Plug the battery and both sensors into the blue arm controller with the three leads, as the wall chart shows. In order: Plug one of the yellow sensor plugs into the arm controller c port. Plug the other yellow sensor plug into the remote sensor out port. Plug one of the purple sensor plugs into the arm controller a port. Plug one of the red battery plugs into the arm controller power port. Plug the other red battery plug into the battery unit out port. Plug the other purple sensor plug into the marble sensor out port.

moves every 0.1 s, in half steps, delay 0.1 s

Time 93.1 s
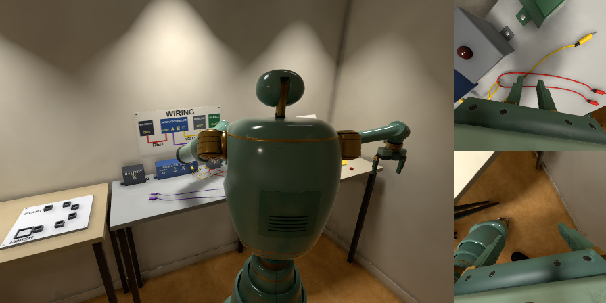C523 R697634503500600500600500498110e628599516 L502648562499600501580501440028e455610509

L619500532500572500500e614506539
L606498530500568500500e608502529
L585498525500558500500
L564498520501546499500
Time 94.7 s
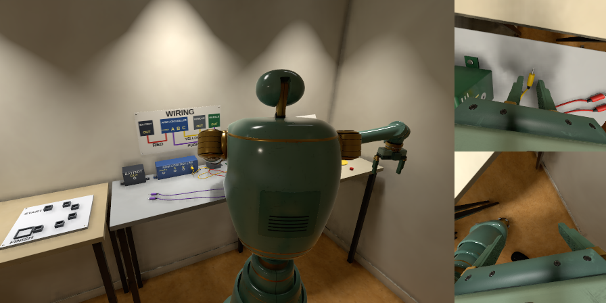C523 R697634503500600500600500498110e628599516 L529661570500600500531500405028e485615514

hold
L499502499
hold
L500500500500500500472
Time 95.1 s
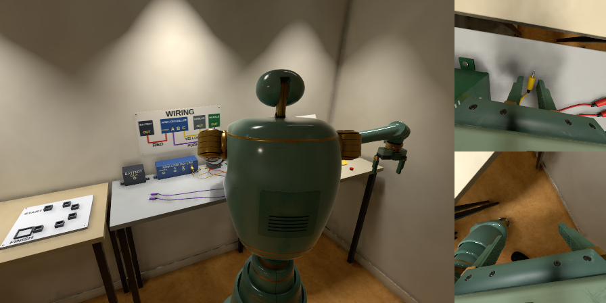C523 R697634503500600500600500498110e628599516 L529663570500600501531501405028e485616513

L500498500
hold
hold
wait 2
L500486497
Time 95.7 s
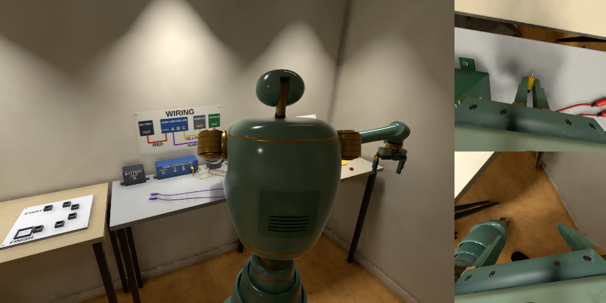C523 R697634503500600500600500498110e628599516 L529662570500600501531501405011e485616513

L497468497500498500500
L486444491500484500500
L471430483500468500500
L450440475499450501500
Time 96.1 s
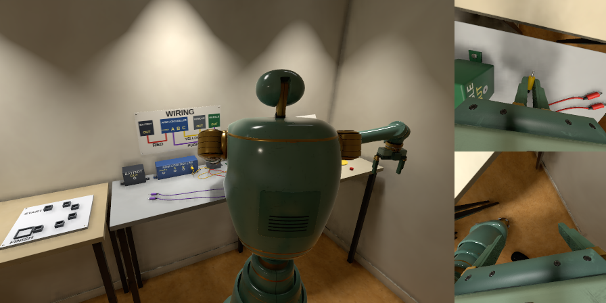C523 R697635503500600500600500498110e628599516 L528655569500600501538501408011e483614514

L435460470499434501500
L428482466497426500500
L426494467497424500500e420492481
L426500470497424500500e423492476
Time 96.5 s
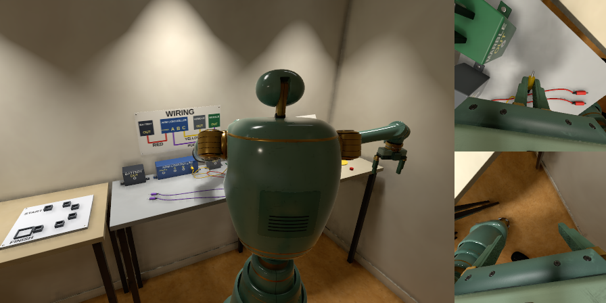C523 R697634503500600500600500498110e628599516 L515647563499600501576502434011e468611513

L426500473499424499500e425490474
L423500478499424499500e426486473
L423500484499424499500e435486473
L429502497500424500500e449486477
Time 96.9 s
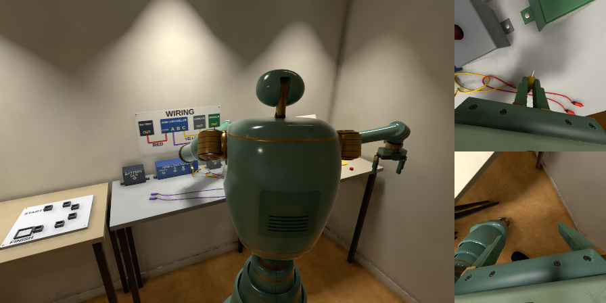C523 R697634503500600500600500498110e628599516 L499647559499600501599501483011e452609508

L439508507500428500500e464490482
L454522515500438500500e484500488
L472532517500452500500
L487528512500472500500
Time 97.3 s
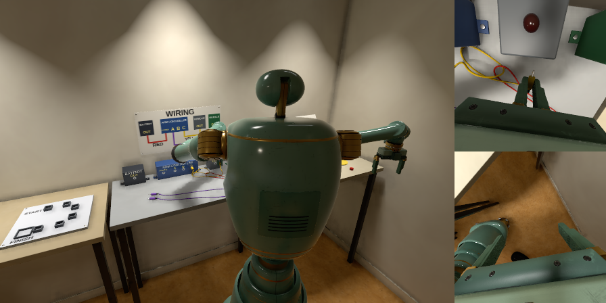C523 R697634503500600500600500498110e628599516 L488651560499600500595501531011e444607504

L496518504500488500500
L497508503
L497502506
hold
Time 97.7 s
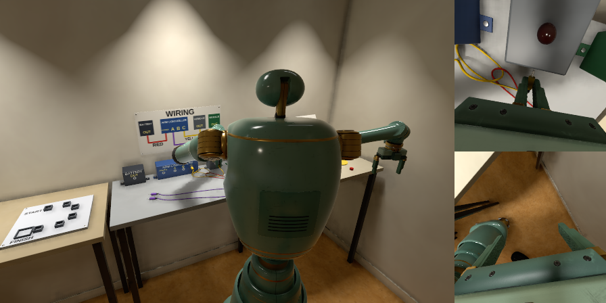C523 R697634503500600500600500498110e628599516 L487654562499600500592501540011e445609504

hold
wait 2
L500498500
L499498501
L496498501503500500500
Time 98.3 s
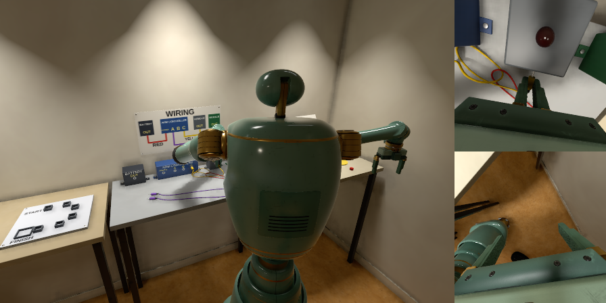C523 R697634503500600500600500498110e628599516 L487654562499600500592501539011e445609504

L493500504
L490500507501502501500
L491500508
L494498508
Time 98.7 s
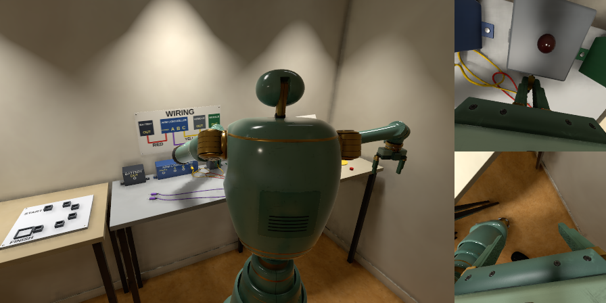C523 R697634503500600500600500498110e628599516 L485654564499600501592501539011e445609504

L497498508
L497498508
L497498508
L495498510
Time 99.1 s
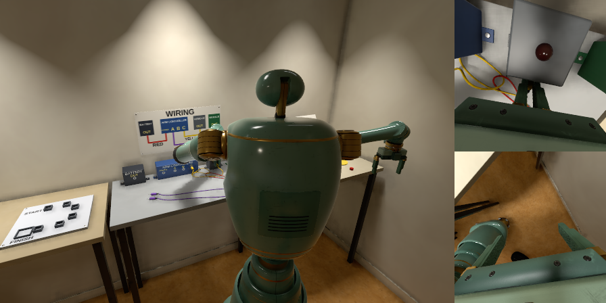C523 R697634503500600500600500498110e628599516 L484654565499600500592501539011e446609505

L494498514
L494496514
L495496513
L494496514
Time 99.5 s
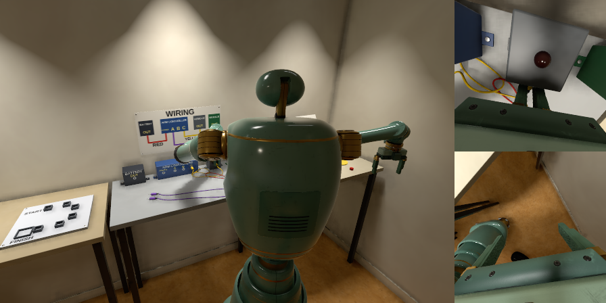C523 R697634502500600500600500498110e628599516 L484654567499600500592501539011e447608505

L492496515
L492496518
L494496514
hold
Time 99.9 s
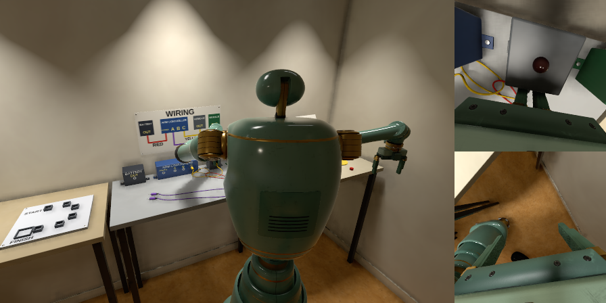C523 R697634502500600500600500498110e628599516 L483654568499600499592501539011e448608506

hold
hold
L498496504
L500496497
L502496496
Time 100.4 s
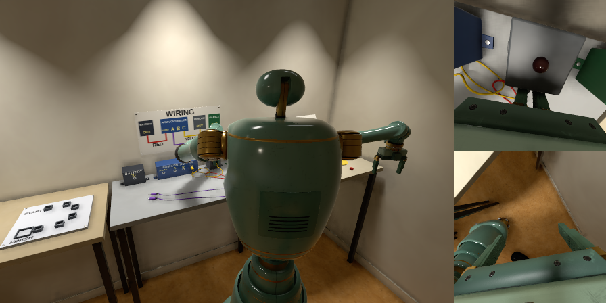C523 R697634503500600500600500498110e628599516 L483654568499600500592501539011e447608506

hold
hold
hold
L501496499500500500517
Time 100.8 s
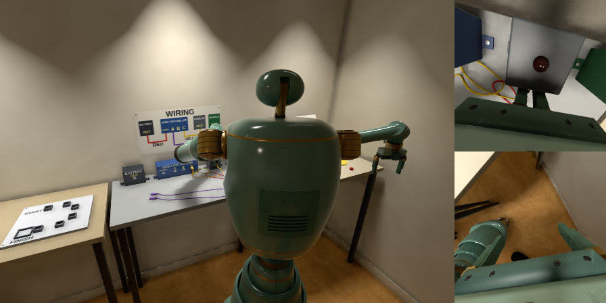C523 R697634503500600500600500498110e628599517 L483654568499600501592501539011e447608506

hold
L501494499
L500492497
L499484496500498500500
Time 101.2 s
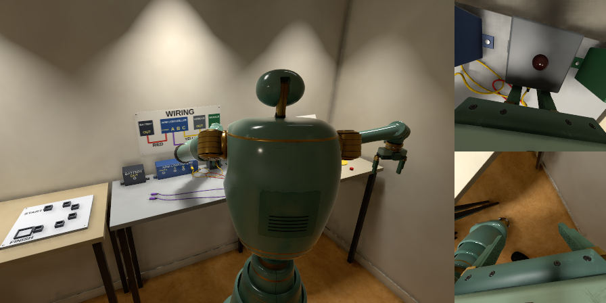C523 R697634503500600500600500498110e628599516 L483654568499600501592501539028e447608506

L496474490500496500500
L483470467500486500500
L463474442500476500500
L438484421500466500500e419486436
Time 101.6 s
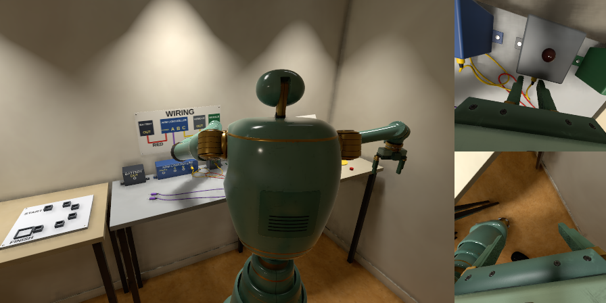C523 R697635503500600500600500498110e628599516 L480648562498600501588501547028e440605502

L420494413499460499500e413486420
L410498411499456499500
L410500414499456499500
L406500415499456499500
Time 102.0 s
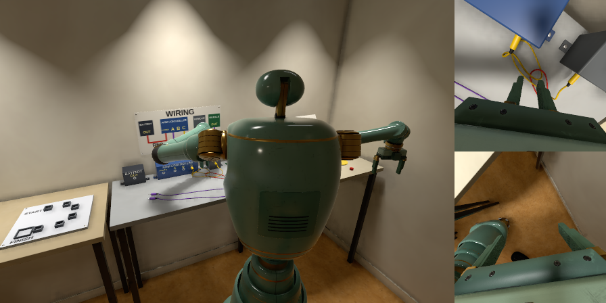C523 R697634503500600500600500498110e628599517 L465647546499600502573500568028e426602489

L404500417499456499500
L404500417500456500500
L404500420500456500500
L404498420499458499500
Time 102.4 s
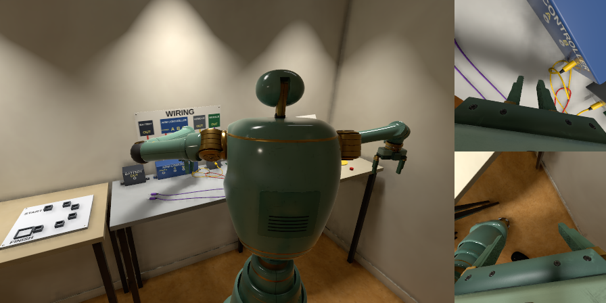C523 R697634503500600500600500498110e628599517 L446648529499600502548499587028e412591468

L404498420499458499500
L403498421500456500500
L404498422500456500500
L408498427499458499500
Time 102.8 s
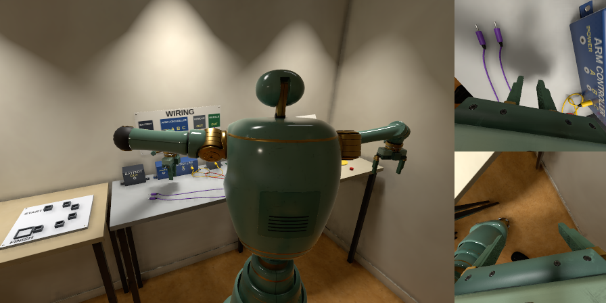C523 R697634503500600500600500498110e628599517 L426648513499600501519499598028e408569449

L416498436499460499500
L433500448500464500500
L449500460500472500500
L471498475500484500500
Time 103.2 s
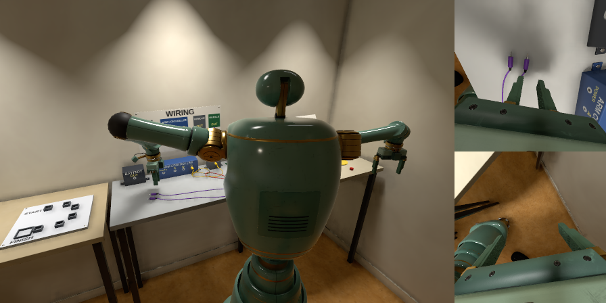C523 R697634503500600500600500498110e628599517 L410648501499600501492499600028e411554439

L485498487
hold
hold
hold
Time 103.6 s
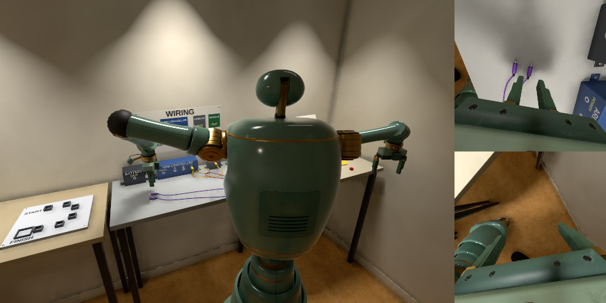C523 R697634503500600500600500498110e628599517 L407647498499600501487499599028e412552437

hold
L501524499
L501550499
L500566497
L500564497
